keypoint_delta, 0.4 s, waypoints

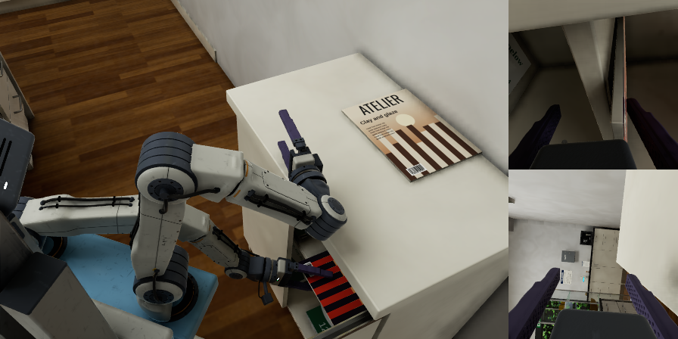R 55 606 675, -25 0 97, 0 100 0, 80. L 174 1054 545, 97 23 -10, 23 -97 -2, 80. Camera 1540, -1 73 68, 100 2 0

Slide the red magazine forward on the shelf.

R500500500 L463506499502508500496507500
